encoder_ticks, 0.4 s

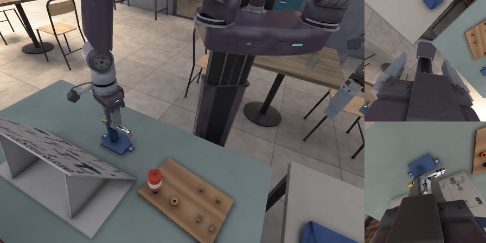R joints 66 45 37 85 1 13 164, 213 -526 130, 0 0 -100, 77 63 0, 29. L joints -17 26 14 111 0 29 17, 406 83 309, 0 0 -100, 0 -100 0, 94. Torso joints 938. Base. Camera 690 -393 583, -70 15 -70, 14 99 7
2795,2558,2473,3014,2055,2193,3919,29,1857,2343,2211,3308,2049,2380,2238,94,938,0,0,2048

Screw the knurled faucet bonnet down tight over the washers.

2795,2559,2473,3014,2053,2195,3880,44,1858,2343,2211,3308,2049,2379,2238,94,938,0,0,2048
